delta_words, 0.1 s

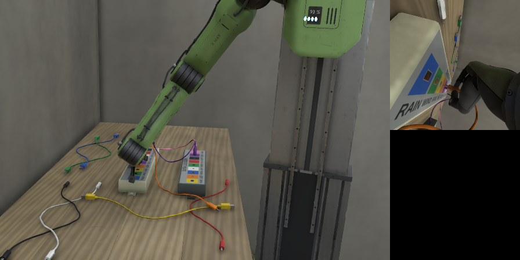R -170 470 1301, 47 38 80, -86 -1 51, 2, tips 18 34 106, 19 57 107, 6 46 63, -10 43 56. Base. Camera 543, 1 27 96, 100 -4 0

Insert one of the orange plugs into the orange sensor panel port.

R down 2 tipaway 0 close 2t501508496i502492495m500500500r500499500 B500500500
